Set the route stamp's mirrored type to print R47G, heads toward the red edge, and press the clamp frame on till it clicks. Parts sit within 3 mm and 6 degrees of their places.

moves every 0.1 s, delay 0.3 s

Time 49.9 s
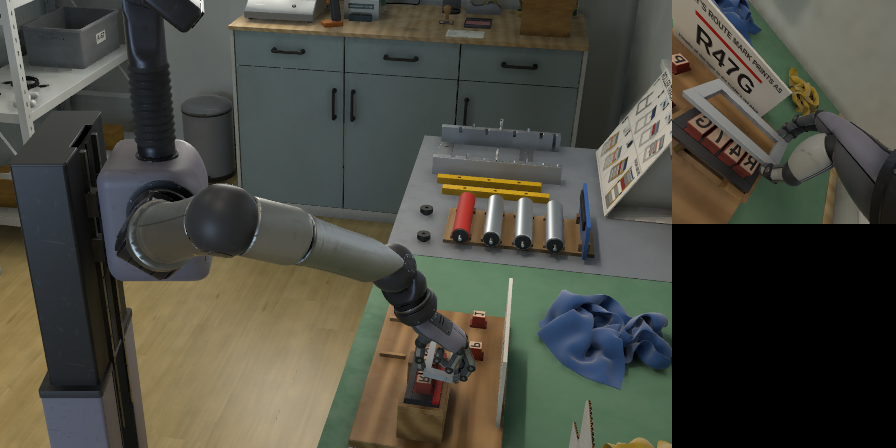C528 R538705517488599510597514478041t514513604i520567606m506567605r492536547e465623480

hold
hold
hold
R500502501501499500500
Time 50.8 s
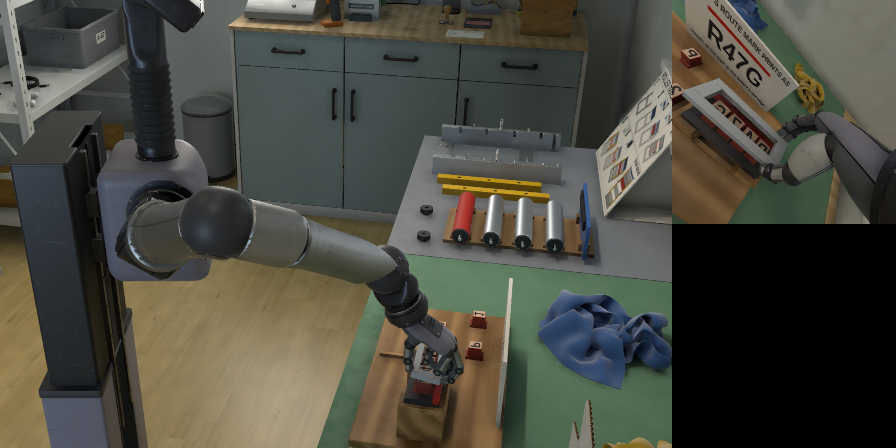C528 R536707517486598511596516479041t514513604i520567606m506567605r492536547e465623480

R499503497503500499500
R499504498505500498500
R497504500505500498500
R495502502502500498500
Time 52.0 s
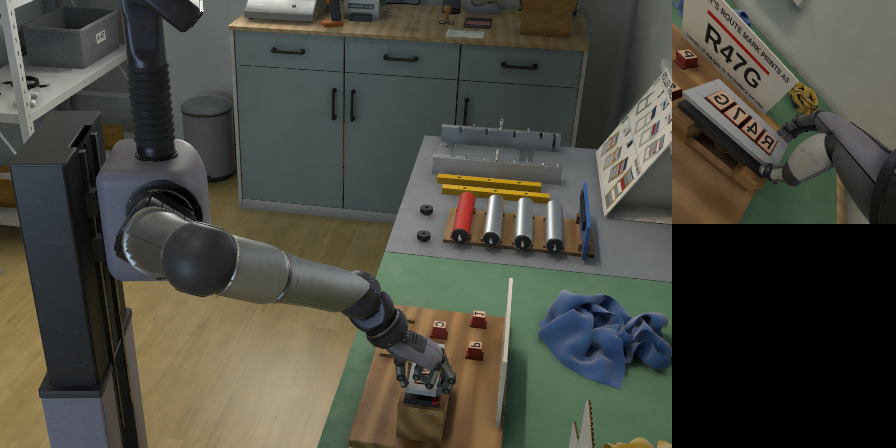C528 R534712516504599512598499479041t514513604i520567606m506567605r492536547e460631473

hold
Rt500509499i500497500m500494499
Rt500503500i500499500m500498500
Rt500499500i500501500m500501500
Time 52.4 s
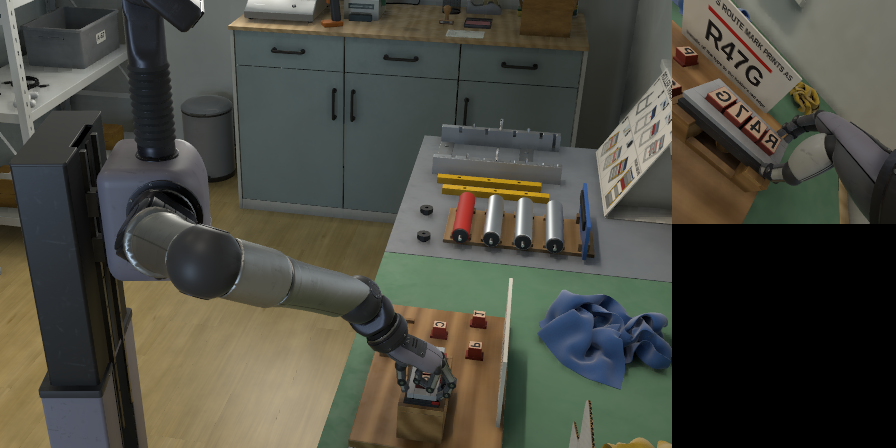C528 R534714516504599512598499479042t513512605i520567606m505567605r492536547e461632473

R499498501t500498500i500502500m500502500
R499497501t500497500i500504500m500503500
R500495502t499501500i500496500m500499500r500498508
R500492504t499501500i500496500m500499500
R501490508498500501500t500501500i500497500m500499500
R503491516496500501500t501516498i499495499m500493499r500500502
R505494524494500502500t500503500i500496500m500497500r500500501
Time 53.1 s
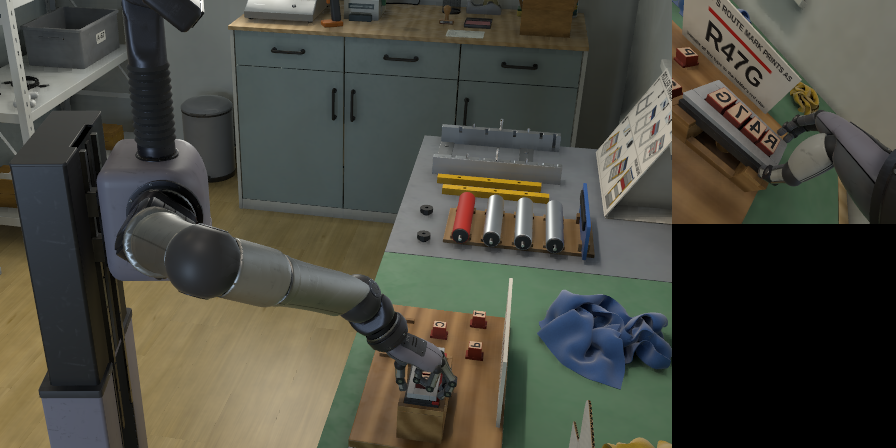C528 R534713516504599512598499479047t513510605i520569606m505569605r492535548e460632473

R506498530493500502500t500504500i500495500m500495500
R506501531492500503500t500502500i500498500m500499500
R504503526494500502500t501518496i499492498m500492498r500500498
R502504518496500501500t500501500i500499500m500497500r500500501
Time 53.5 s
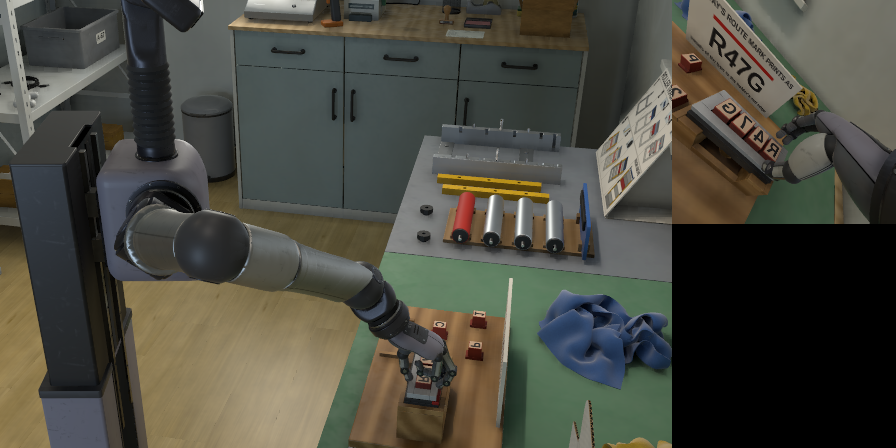C528 R535711522502600507598499479032t513518604i520562605m505564605r492534555e467626479

R501506509t500508498i500495499m500495499r500500499
R500509504t500492501i501502501m500501501r500500501
R500511502t500494501
R499514501t500493501i501503501
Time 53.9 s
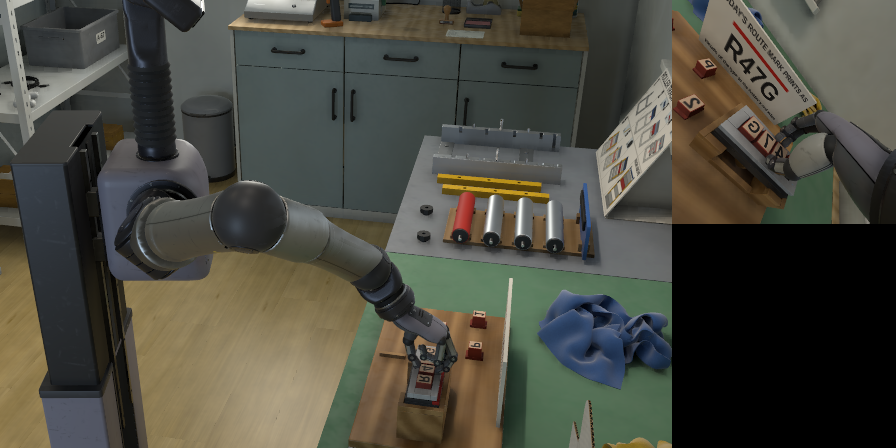C528 R537712529500600500598500479022t513524604i519559605m505559605r492534555e475624487

R499517501t500492502i501504501
R499520501t500491502i501505501m501502501
R499521501t501490502
Rt501489502i501505501m501502501
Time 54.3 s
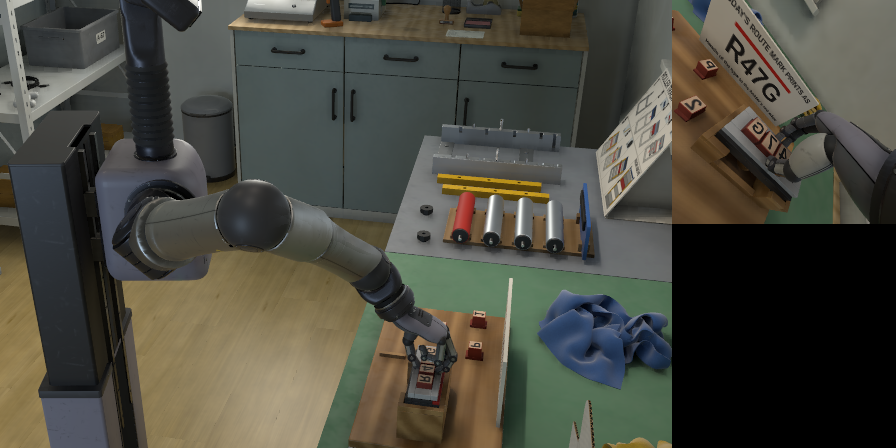C528 R537713530502600500598498479022t512523603i519557605m505559605r492534555e476625487

R499516500t501488502i501506501
R499510500t502487503m501503502e501505498
R499503500t502486503i502507501e498502497
R499497501t502481502i502512501m500508502e496499497
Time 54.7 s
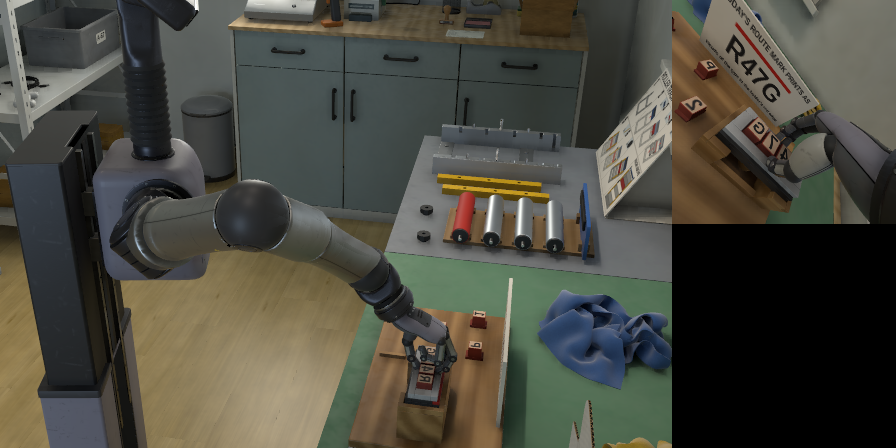C528 R537713530502600500598498479022t512523603i519558605m505559605r492534555e476625487

R498495501t503470500i501520500m500519501
R498495501t501477498i500512499m500520499
Rt499496499i499504499
Rt498507500i499497500m500501499
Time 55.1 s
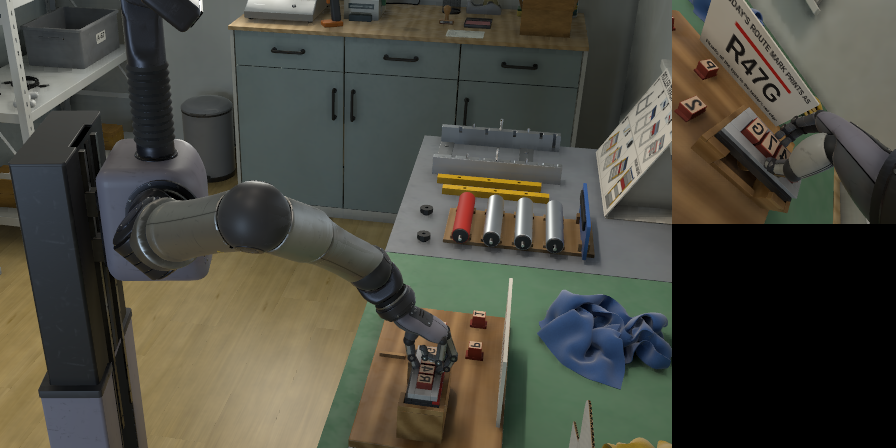C528 R537712530500600500598500479032t513517605i521564606m506560606r492534555e475624487

R500500500m500495500
R500501501
R500503501t500502500
R500505501
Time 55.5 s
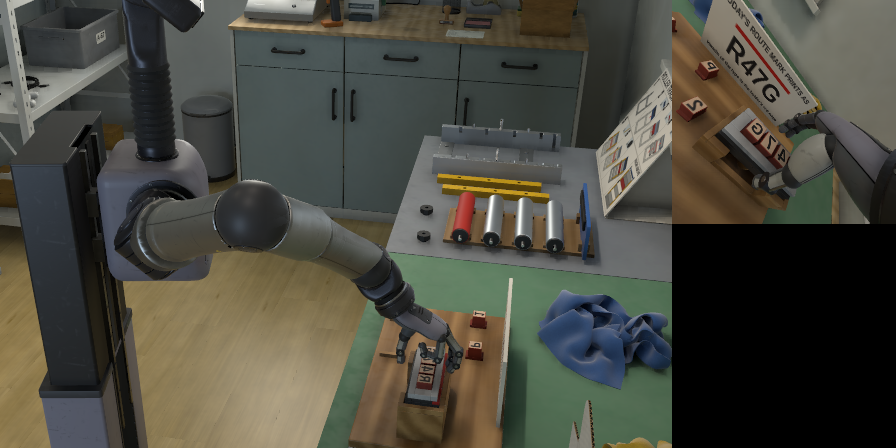C528 R537711530500600500598500479061t513502605i520574605m506577605r492534555e474624486

R500507501t500501500
R499508501
R499506501
hold
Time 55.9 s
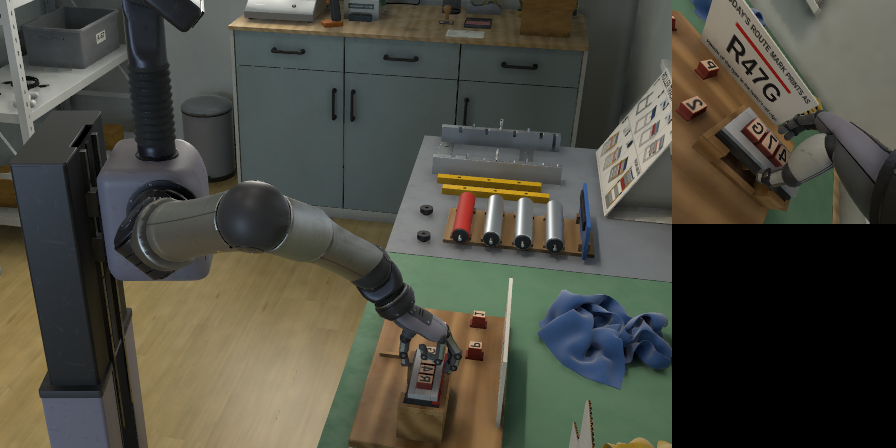C528 R537712530500600500598500479055t513505605i520573606m506573605r492534555e475624487

hold
Rt500503500i500496500m500496500
Rt500504500m500495500
Rt500504500i500496500m500495500
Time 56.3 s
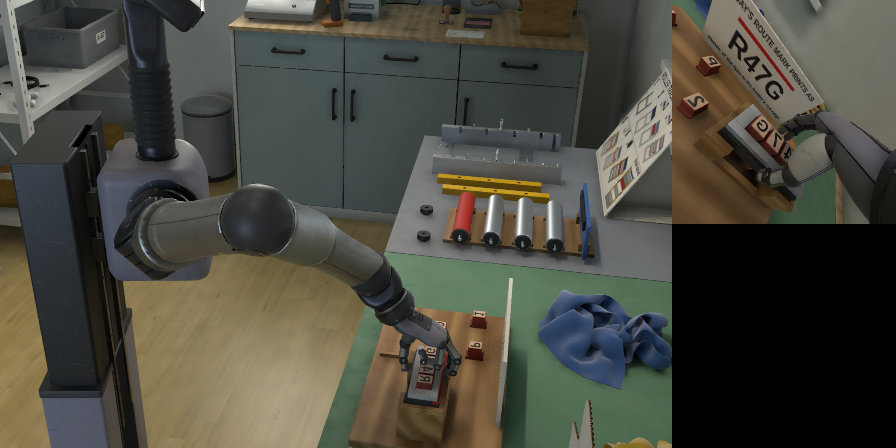C528 R537715530500600500598500479054t512506605i520573606m506573605r492534555e476626487

Rt500504500i500495500m500495500
Rt500504500m499500500
Rt500504500i500496500m500501500
Rt500506499m500497499
